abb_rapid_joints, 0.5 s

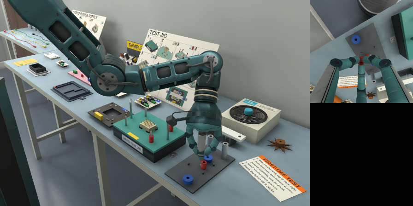R joints -5 30 72 -41 -110 -84, 532 -28 88, 1 -1 -100, 21 98 0, 10, tips 0 -13 151, 11 6 151, -12 7 151. Torso joints 743. Base. Camera 427 -644 567, -4 88 -46, 100 4 -1
MoveAbsJ [-5.3,30.1,71.7,-41.1,-109.5,-83.8], vmax, fine, tool0;
g_MoveTo 10.0;
Set_thumb [0.0,-13.2,151.2];
Set_index [11.0,6.3,151.0];
Set_middle [-12.2,7.0,150.9];
Set_torso [742.8];
Set_base [0.0,0.0,0.0];

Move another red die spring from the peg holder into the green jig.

MoveAbsJ [-16.8,23.9,99.8,-47.7,-113.1,-108.6], vmax, fine, tool0;
g_MoveTo 0.0;
Set_thumb [0.0,-2.8,145.8];
Set_index [-1.9,-1.6,143.1];
Set_middle [0.7,-0.9,143.0];
